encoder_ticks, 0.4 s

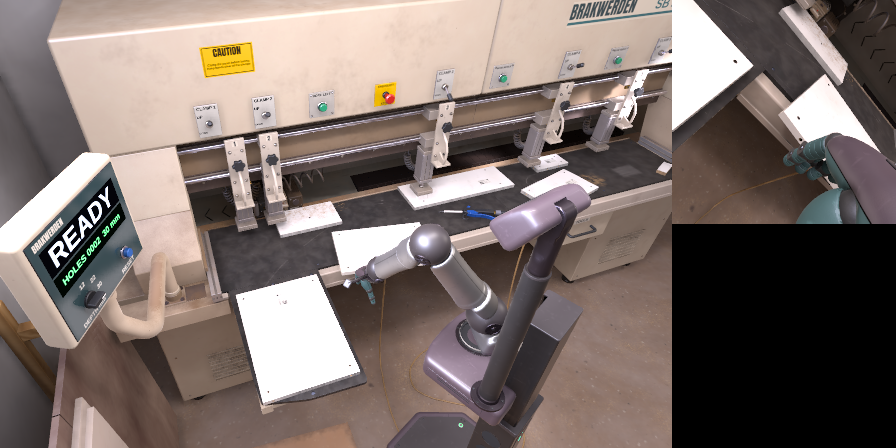R joints -51 35 -42 122 -27 9 64, 480 40 93, -10 -11 -99, 93 -37 -6, 96, tips 15 -9 123, 21 103 125, 4 104 125, -12 104 122, -28 103 103. Torso joints 784. Base. Camera -231 894 1327, 55 -54 -64, -70 -71 0
1470,2451,1572,3431,1736,2152,2781,96,15,-9,123,21,103,125,4,104,125,-12,104,122,-28,103,103,784,0,0,2048

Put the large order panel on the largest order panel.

1649,2342,1721,3404,1661,2221,2524,54,15,16,125,21,82,125,4,82,125,-12,83,122,-27,87,109,784,0,0,2048
